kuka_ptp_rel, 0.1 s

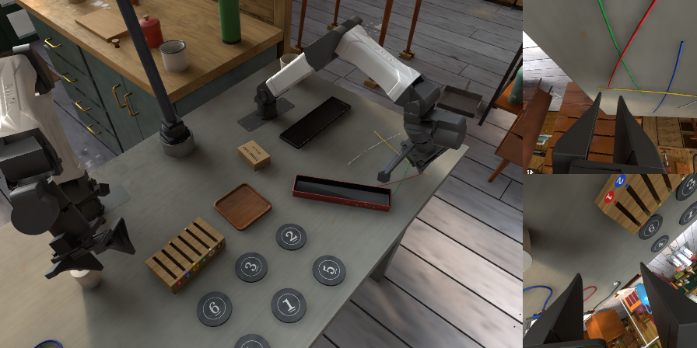R joints -16 -25 130 43 74 19, 316 -312 119, 57 11 -81, 39 83 39, 75. L joints -8 42 68 56 122 61, 534 427 39, 14 55 -82, -96 27 2, 23. Camera 794 -313 771, -52 42 -74, 64 77 -2

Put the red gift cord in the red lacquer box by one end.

L: PTP_REL {A1 -0.54, A2 0.85, A3 0.00, A4 -0.67, A5 -0.58, A6 -0.14}
L: GRIP(23.1)
